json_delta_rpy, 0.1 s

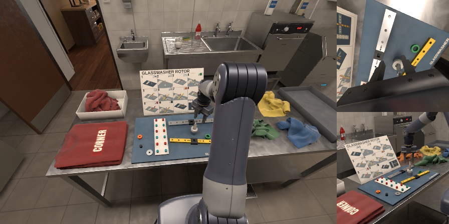R 547 -89 103, 0 0 -100, -81 -59 0, 47. Base. Head -6 45. Camera 22 145 706, 70 -7 -71, -10 -100 0

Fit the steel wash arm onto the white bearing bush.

{"arm": {"position": {"x": 10.7, "y": 6.7, "z": -6.6}, "rotation": {"roll": -0.1, "pitch": 0.2, "yaw": -7.9}}}
